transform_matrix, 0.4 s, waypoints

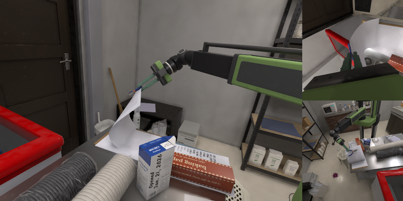R 749 299 1045, 2 81 -59, -39 -54 -75, 11. Camera 29 512 1263, 88 -33 -35, -32 -94 8
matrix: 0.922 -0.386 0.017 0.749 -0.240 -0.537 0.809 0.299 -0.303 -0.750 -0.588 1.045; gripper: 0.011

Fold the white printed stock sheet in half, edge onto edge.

matrix: 0.923 -0.386 0.017 0.748 -0.238 -0.533 0.812 0.299 -0.304 -0.753 -0.583 1.094; gripper: 0.000
